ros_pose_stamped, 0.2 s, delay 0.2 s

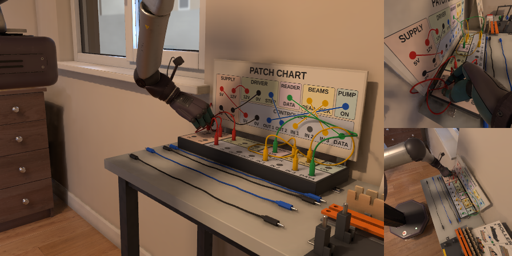R 663 86 70, 67 9 -74, 9 -100 -4, 0, tips 15 35 124, 17 56 126, 6 44 67, -10 42 59, -22 40 54. Base. Camera -98 -701 332, 64 73 -25, 75 -66 1
pose: {position: {x: 0.6632, y: 0.0857, z: 0.0700}, orientation: {x: -0.931, y: -0.036, z: -0.362, w: 0.034}}
gripper: {position: 0.0000}
thumb: {thumb_x: 0.0153, thumb_y: 0.0351, thumb_z: 0.1243}
index: {index_x: 0.0166, index_y: 0.0564, index_z: 0.1256}
middle: {middle_x: 0.0062, middle_y: 0.0439, middle_z: 0.0667}
ring: {ring_x: -0.0097, ring_y: 0.0416, ring_z: 0.0591}
little: {little_x: -0.0217, little_y: 0.0402, little_z: 0.0539}
base: {forward: 0.0000, left: 0.0000, turn_left: 0.000}

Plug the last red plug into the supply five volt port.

pose: {position: {x: 0.6618, y: 0.0883, z: 0.0545}, orientation: {x: -0.931, y: -0.036, z: -0.361, w: 0.034}}
thumb: {thumb_x: 0.0175, thumb_y: 0.0589, thumb_z: 0.1148}
index: {index_x: 0.0205, index_y: 0.0327, index_z: 0.1151}
middle: {middle_x: 0.0062, middle_y: 0.0445, middle_z: 0.0634}
ring: {ring_x: -0.0102, ring_y: 0.0429, ring_z: 0.0567}
little: {little_x: -0.0218, little_y: 0.0418, little_z: 0.0508}
